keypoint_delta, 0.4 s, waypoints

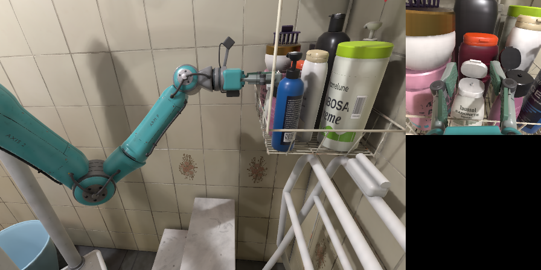R 181 154 568, 99 -1 -12, -12 -14 -98, 49. Camera 1259, -3 49 87, 100 6 0

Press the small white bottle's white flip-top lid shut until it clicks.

R499497500499501495500502504
